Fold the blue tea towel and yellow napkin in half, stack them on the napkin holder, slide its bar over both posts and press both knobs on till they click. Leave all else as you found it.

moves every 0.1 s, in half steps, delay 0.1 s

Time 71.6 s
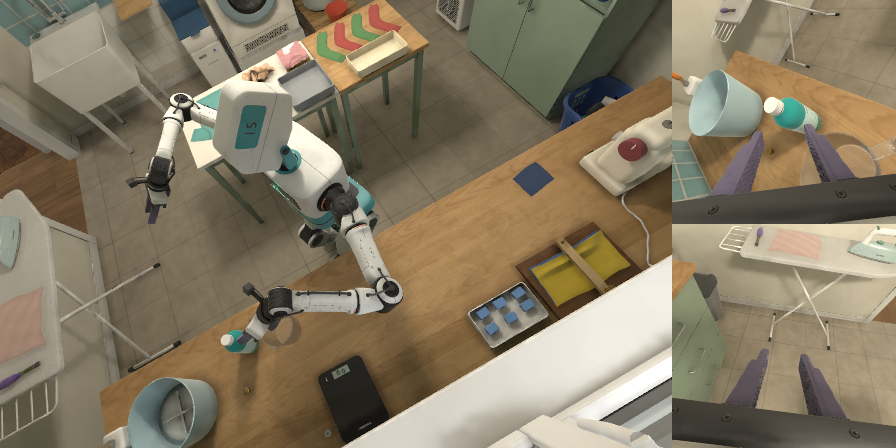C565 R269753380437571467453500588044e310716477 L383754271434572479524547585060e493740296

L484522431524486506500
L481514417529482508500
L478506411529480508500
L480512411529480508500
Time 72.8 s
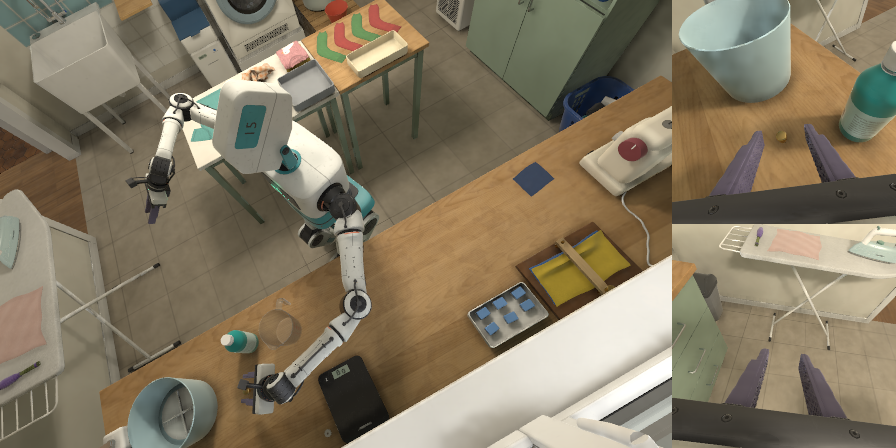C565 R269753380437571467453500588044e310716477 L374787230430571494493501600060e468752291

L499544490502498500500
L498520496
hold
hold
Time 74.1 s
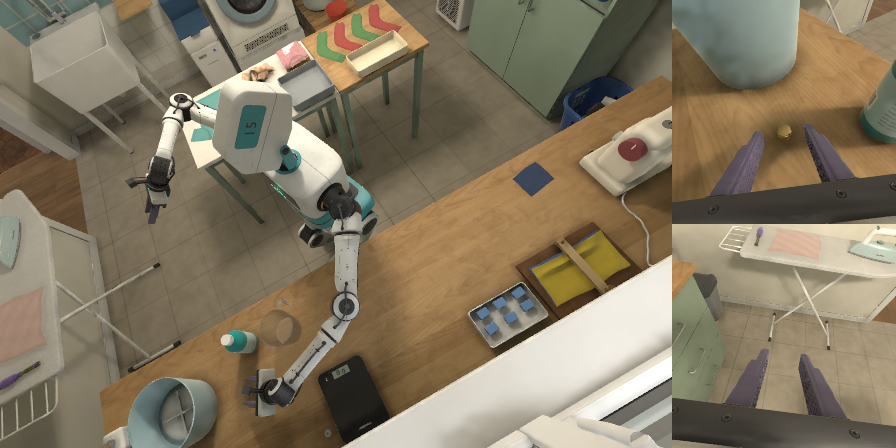C565 R269753380437571467453500588044e310716477 L367802227430571494491500600060e458757292

L486516499
L492506499
hold
hold
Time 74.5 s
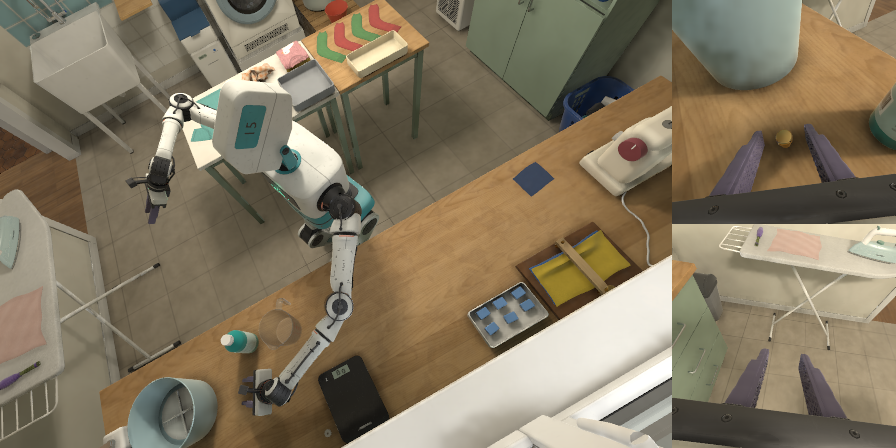C565 R269753380437571467453500588044e310716477 L364805227430571494491500600060e455758292

L502500500
L502500500500500500460
L500502500500500500460
L500500500500500500460
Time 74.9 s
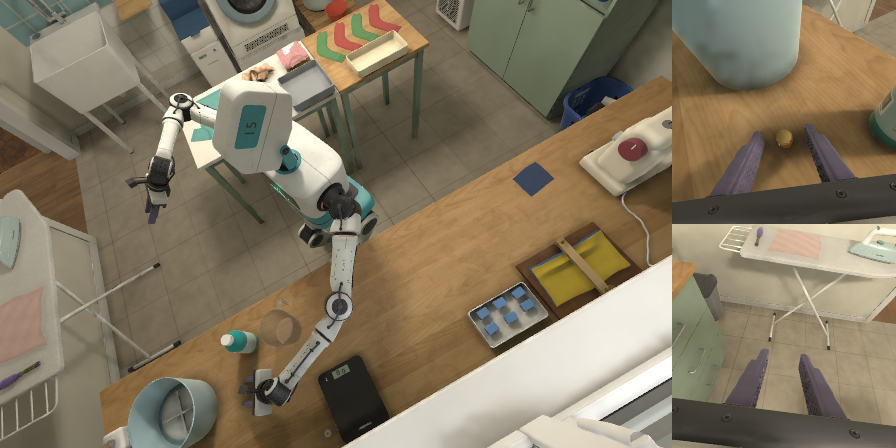C565 R269753380437571467453500588044e310716477 L364805227430571494491500600060e455757292

L500500500
L500500500500500500466
hold
L500500500
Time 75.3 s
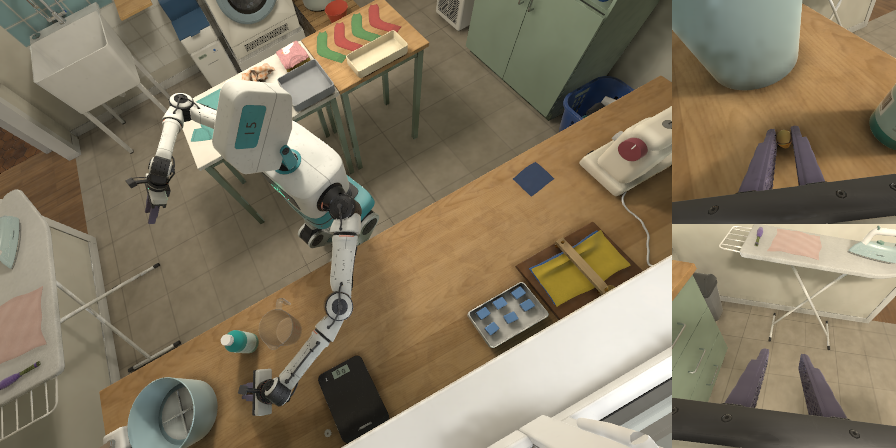C565 R269753380437571467453500588044e310716477 L364805227430571494491500600021e455758292

hold
L500498500
R500496500 L504488500
R500492500 L506474500
R500486498 L510456497498496504500
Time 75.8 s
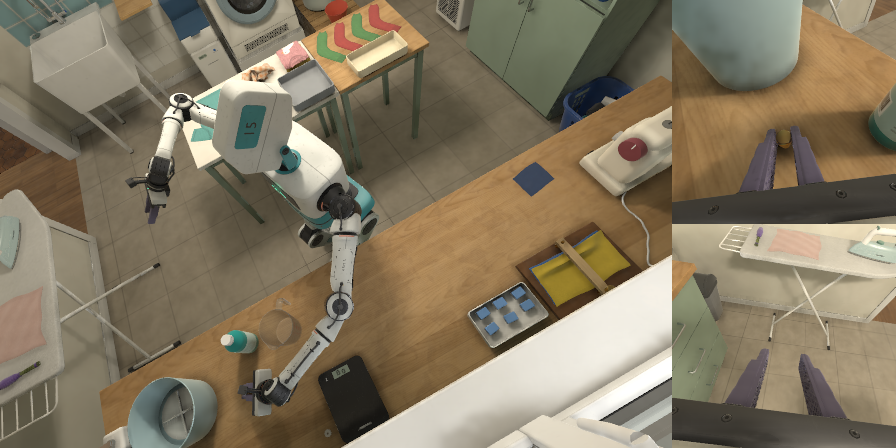C565 R269752380437571467453500588044e310716477 L365802227430571493491500600021e456757292

R498484498 L512442495498490506500e544480493
R500486498 L513444489499482512500
R500490500 L511450483499474518500
L509460479499468520500
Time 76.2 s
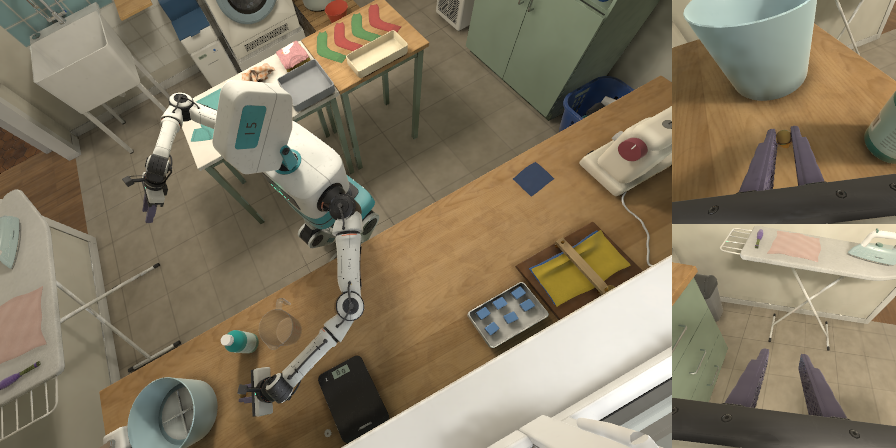C565 R269750380437571467453500588044e310715476 L367791224426565483477500597021e468754291

L509464479499464520500
L509470481501466516500
L511474485505470510500
L509476489507472508500
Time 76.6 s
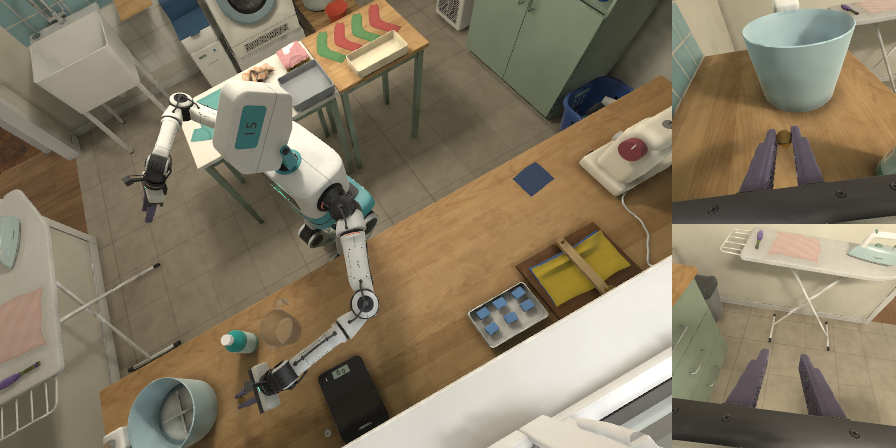C565 R269749380437571467453500588044e310715476 L369784220426556464454495589021e477754292

L511480491508472503500
L512484493512470499500
L514488495514468493500
L516488499515464489500
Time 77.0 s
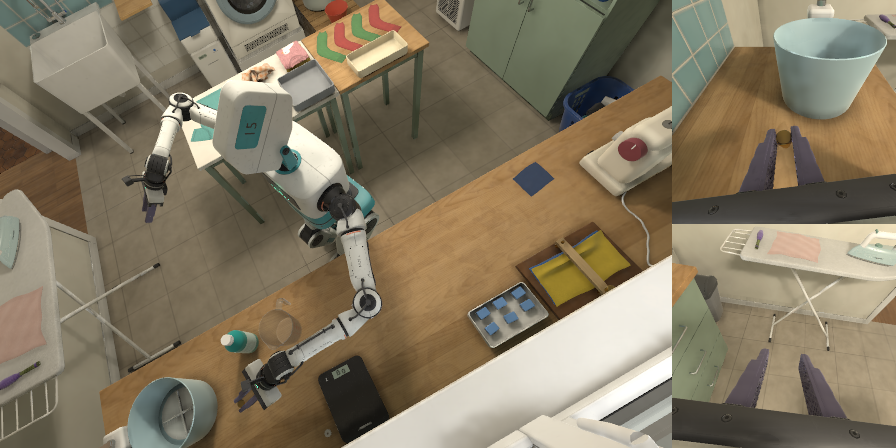C565 R269749380437571467453500588044e310715476 L372780219435560453435489575021e477750292

L518490503515460485500
L522490507513454481500e457468493
L526488506509450479500e447468493
L526484506503448484500e448472497
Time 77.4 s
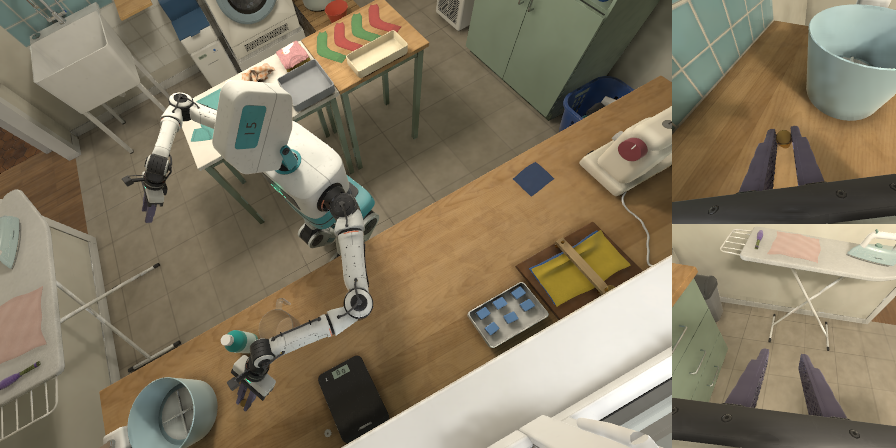C565 R269749380437571467453500588044e310715476 L377778220462571441413493549021e469744290

L524484504497452488500
L518486503493464492500
L512490501494476496500
L504496500496488500500
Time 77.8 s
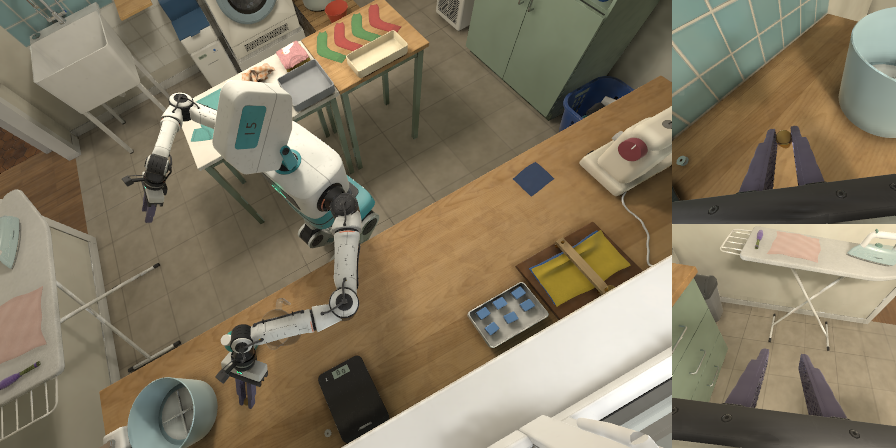C565 R269750380437571467453500588044e310715476 L381775221484571431403500523021e461741290

L500498500
hold
hold
B499500502
B499500507
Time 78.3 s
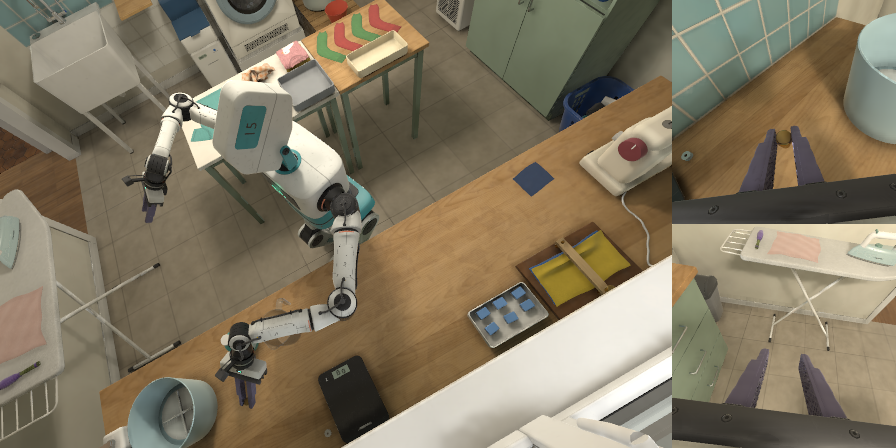C565 R269749380437571467453500588044e310715476 L381775220485570431402500521021e461741290

B500500514
R500500498 B501500522
L502502500 B500500529
R500500498 B500500536
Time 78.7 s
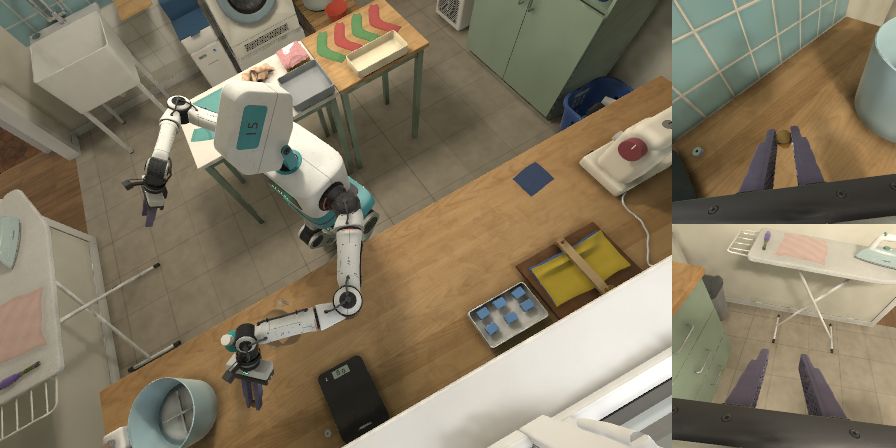C565 R271750372439571464449500586044e307715468 L391775218488570430401500516021e470742293

B500500543
R502500498 L502500498 B500500550
B500500555
B500500560
